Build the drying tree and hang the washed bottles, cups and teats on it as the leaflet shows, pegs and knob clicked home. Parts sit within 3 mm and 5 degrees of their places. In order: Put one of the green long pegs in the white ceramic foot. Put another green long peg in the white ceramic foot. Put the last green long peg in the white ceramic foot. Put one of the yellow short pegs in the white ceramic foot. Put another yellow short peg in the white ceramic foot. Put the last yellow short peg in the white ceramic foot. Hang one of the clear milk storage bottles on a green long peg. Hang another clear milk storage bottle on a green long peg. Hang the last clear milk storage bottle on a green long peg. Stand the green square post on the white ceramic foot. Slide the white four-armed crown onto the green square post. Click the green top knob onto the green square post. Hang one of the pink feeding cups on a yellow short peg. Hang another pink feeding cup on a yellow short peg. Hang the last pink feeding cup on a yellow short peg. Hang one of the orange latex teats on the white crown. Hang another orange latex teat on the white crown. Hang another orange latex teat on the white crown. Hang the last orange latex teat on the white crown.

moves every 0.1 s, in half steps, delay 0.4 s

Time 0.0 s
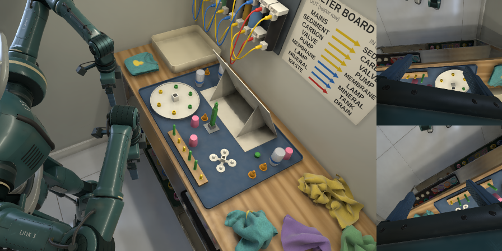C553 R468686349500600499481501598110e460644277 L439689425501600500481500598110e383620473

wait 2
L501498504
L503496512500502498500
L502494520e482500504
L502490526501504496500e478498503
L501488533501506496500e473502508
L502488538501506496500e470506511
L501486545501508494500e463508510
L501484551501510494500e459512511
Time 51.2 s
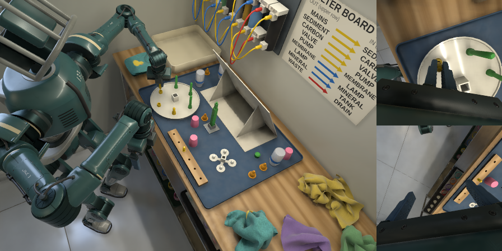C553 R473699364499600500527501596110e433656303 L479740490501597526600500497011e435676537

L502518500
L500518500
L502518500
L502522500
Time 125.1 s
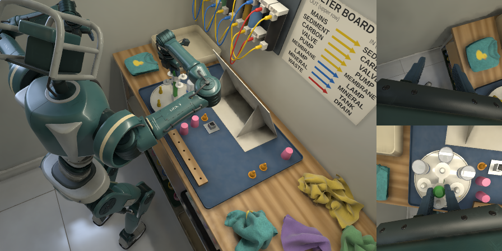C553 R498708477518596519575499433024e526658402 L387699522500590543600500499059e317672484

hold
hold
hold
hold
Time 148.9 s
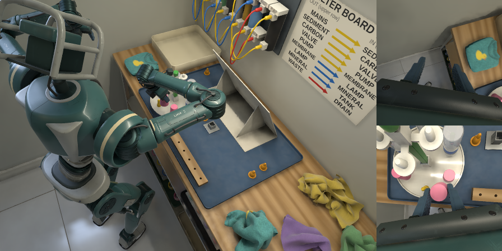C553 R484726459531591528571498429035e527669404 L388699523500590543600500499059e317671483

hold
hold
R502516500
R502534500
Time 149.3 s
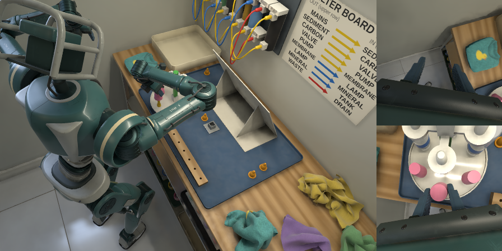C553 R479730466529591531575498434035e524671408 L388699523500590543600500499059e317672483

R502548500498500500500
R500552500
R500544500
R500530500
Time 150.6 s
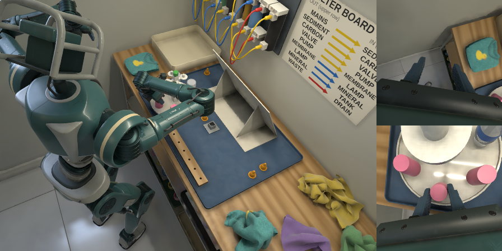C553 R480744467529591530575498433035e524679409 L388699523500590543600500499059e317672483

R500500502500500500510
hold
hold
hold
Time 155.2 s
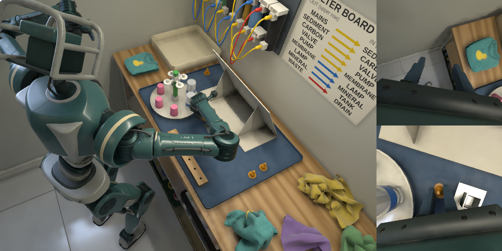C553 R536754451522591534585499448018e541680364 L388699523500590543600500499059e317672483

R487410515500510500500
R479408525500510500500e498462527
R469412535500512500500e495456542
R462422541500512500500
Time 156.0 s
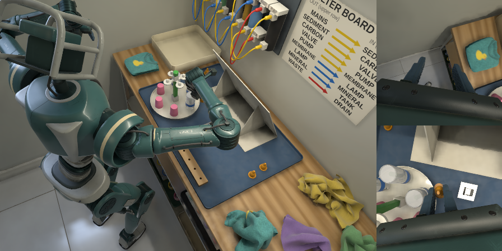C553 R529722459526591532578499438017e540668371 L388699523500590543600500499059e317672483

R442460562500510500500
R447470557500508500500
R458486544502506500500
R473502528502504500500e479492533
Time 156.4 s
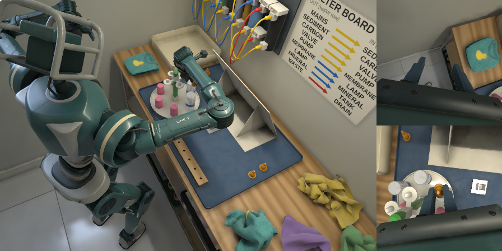C553 R519711470529591530573499432017e536663384 L388699523500590543600500499059e317672483

R488508513
hold
R500502500500500500500
hold
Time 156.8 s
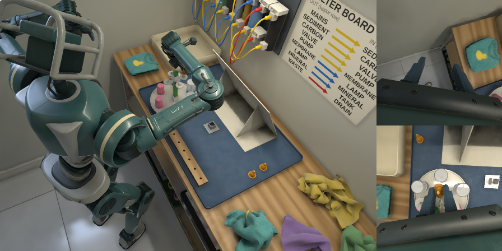C553 R509706481531591528569499428017e529659399 L388699523500590543600500499059e317672483

R500502500
R498514498
R498526498
R500526498
R502522500
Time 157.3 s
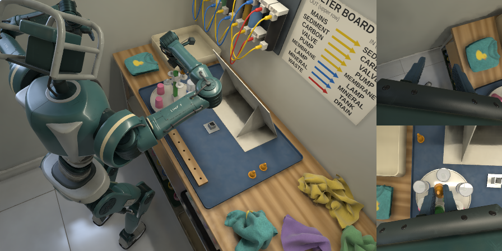C553 R508707482531591528569499427017e527658401 L388699523500590543600500499059e317672483

R500516500
R500512500
hold
hold
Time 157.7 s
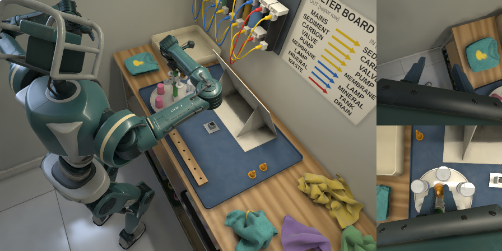C553 R508712482531591528569499427017e528660401 L388699523500590543600500499059e317672483

R500500500500500500505
hold
hold
hold
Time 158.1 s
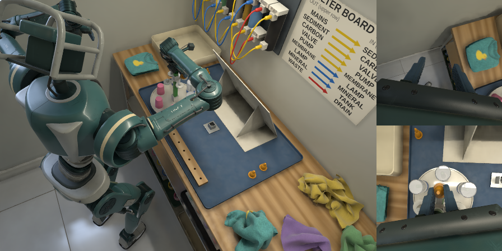C553 R508714482531591528569499427020e528662401 L388699523500590543600500499059e317672483

R500500500500500500510
R500500500500500500504
R500500500500500500510
hold
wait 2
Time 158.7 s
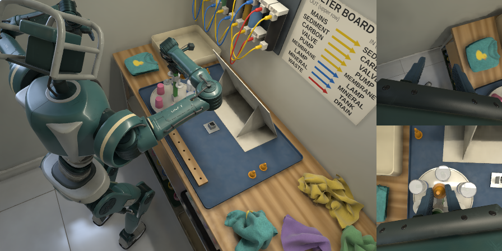C553 R508714482531591528569499427030e528662401 L388699523500590543600500499059e317672483

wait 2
R500478500
R499454496
R494434481500504500500
R494430460500510500506
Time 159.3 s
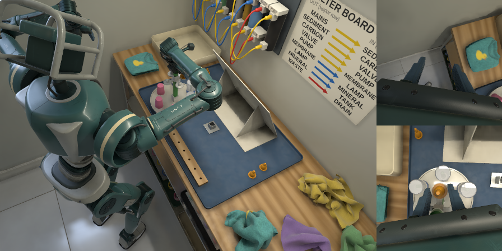C553 R508714482531591528569499427036e528662401 L388699523500590543600500499059e317672483

R513450436500512500500
R538478420500514500500
R560504418498516500500
R569518422498518500500e534510419
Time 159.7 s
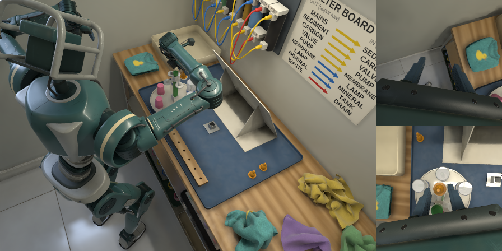C553 R507705480531591528568499427036e528658400 L388699523500590543600500499059e317672483

R574528427498518500500e529516418
R577528430500516500500e524520419
R577530430500516500500
R575530431498516500500
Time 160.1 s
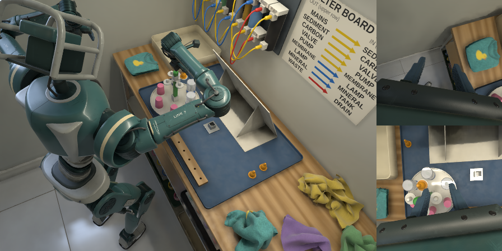C553 R514699464534591525560499420042e533656387 L388699523500590543600500499059e317672483

R575530433498516500500
R577528432500516500500
R577530430500516500500
R575530429500516498500
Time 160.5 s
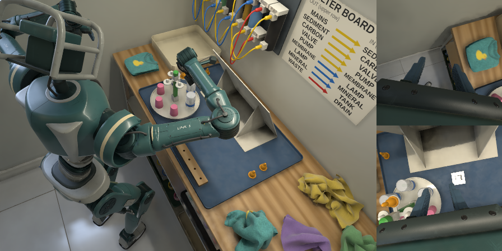C553 R530705449536591520550499413042e539660369 L388699523500590543600500499059e317672483

R575528431500516498500
R575528431500516500500
R577528430500516500500
R577528430500516500500
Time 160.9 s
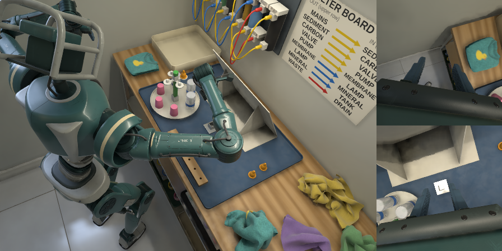C553 R547711434538591516539499408042e540666352 L388699523500590543600500499059e317672483

R575528431498516500500
R575528431498518498500
R575528433500516498500
R575530431500516500500
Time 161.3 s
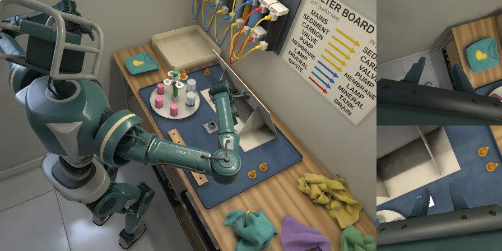C553 R563718418540591511528500404042e537671338 L388699523500590543600500499059e317672483

R575534431500516500500
R570540436500516498500
R563552441500516498500
R551560452500514500500
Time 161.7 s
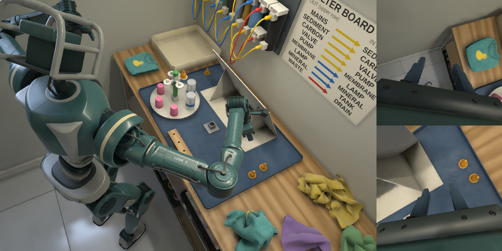C553 R579724404541591505516499401042e534674329 L388699523500590543600500499059e317672483

R532556469500512500500
R514544487
R503524497500502498500
hold
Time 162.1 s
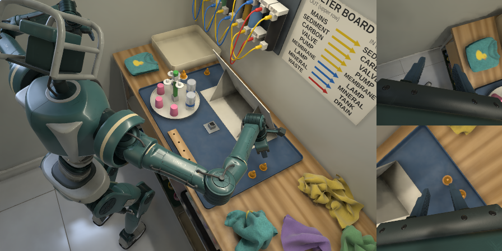C553 R594733389541591501504499400042e533676326 L388699523500590543600500499059e317672483

hold
hold
R500524500
R500546500
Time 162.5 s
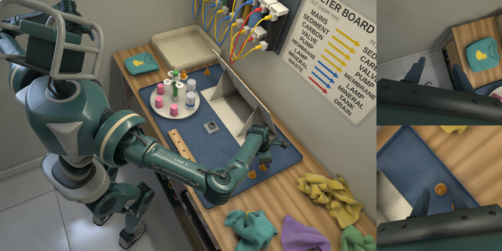C553 R599743385541591498498499400042e533677327 L388699523500590543600500499059e317672483

R500554500500502500500
R500546500502502500500
R498526500
R500508500
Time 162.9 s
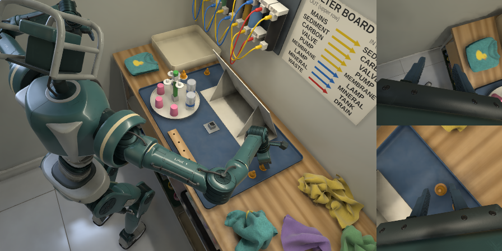C553 R599746385541591498498499400042e533677327 L388699523500590543600500499059e317672483

hold
R500500500500500500474
hold
hold
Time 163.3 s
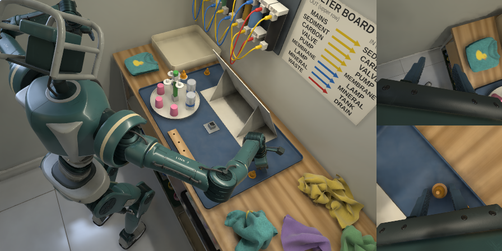C553 R599754385541591498497500400042e534679329 L388699523500590543600500499059e317672483

hold
hold
hold
hold
hold
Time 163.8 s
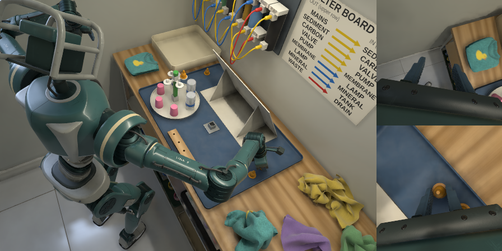C553 R599754385542591498497500400024e534679329 L388699523500590543600500499059e317672483

R500476500500496500500
R498450502500490500497
R492422510500482500500
R482406520500474500500
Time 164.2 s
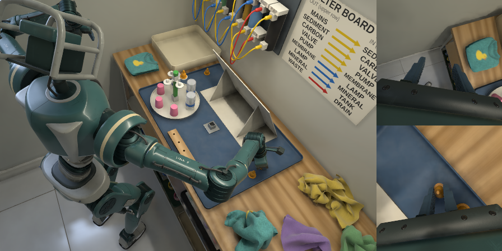C553 R599754385542591498497500400018e534679329 L388699523500590543600500499059e317672483

R466402532500470500500
R452412543500468500500
R437434559500468502500
R426454567498468502500
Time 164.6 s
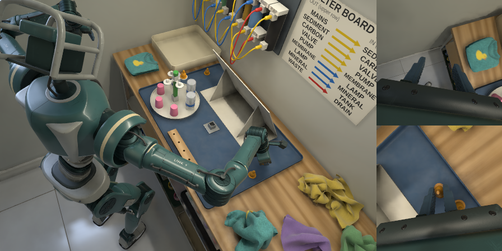C553 R597741387542591502507500400017e533677326 L388699523500590543600500499059e317672483

R418470573500468500500
R416480573500468500500
R414484574500468502500
R414484576500468502500e516490535 Le500500498
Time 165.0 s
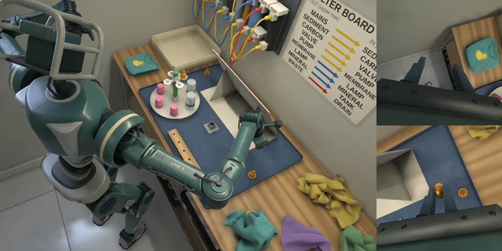C553 R586724397539591512531500405017e531676323 L388699523500590543600500499059e317672483

R412484576500468500500e517488541
R412482576500468500500e518488547
R414486574500468502500e518490553
R413486572500468502500e517488558
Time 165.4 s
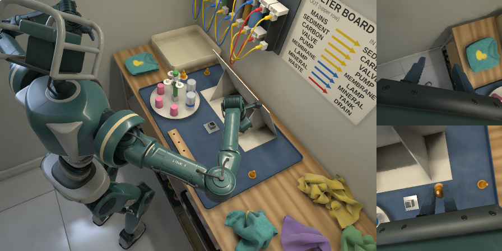C553 R567720413535591521553500415017e533675327 L388699523500590543600500499059e317672483

R412484574500468500500
R414482574500468500500
R414484574500468502500
R414482574502468502500
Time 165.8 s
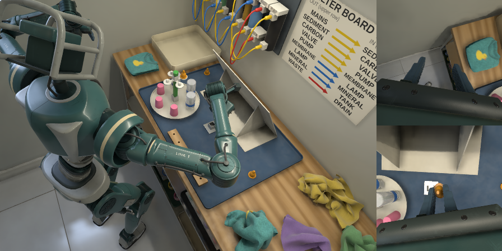C553 R549716429529591529571500430017e537672337 L388699523500590543600500499059e317672483

R411482572502468500500e501480580
R413484572500470500500
R413484572500470500500
R418486567500470502500
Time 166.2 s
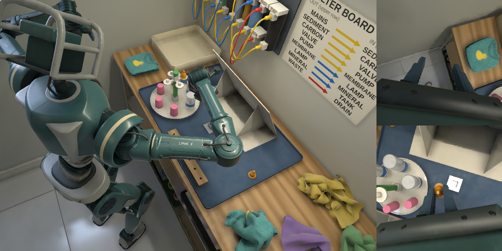C553 R530712445521591535586499449017e540670353 L388699523500590543600500499059e317672483

R434486553500476502500
R455490536500484500500
R478496519
hold
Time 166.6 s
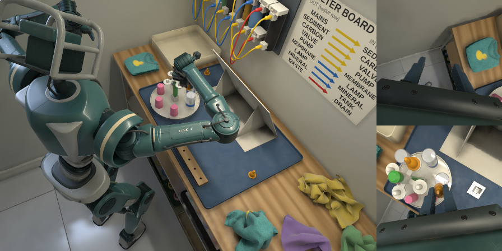C553 R511709461513591539595499470017e540666372 L388699523500590543600500499059e317672483

R500500500502500502500
hold
hold
R500514500
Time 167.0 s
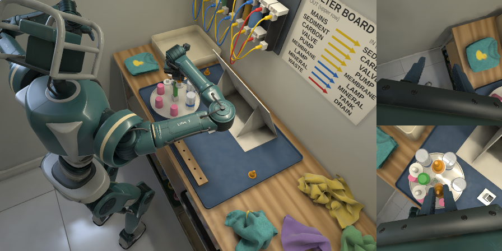C553 R503707468509591540598499480017e537665383 L388699523500590543600500499059e317672483

R502526498
R502528498500500498500
R502522500
R500516500
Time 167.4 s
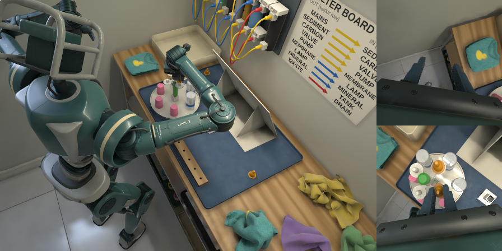C553 R503707468508591541598500480017e537665382 L388699523500590543600500499059e317672483

R500510500
R500506500
R500502500
hold
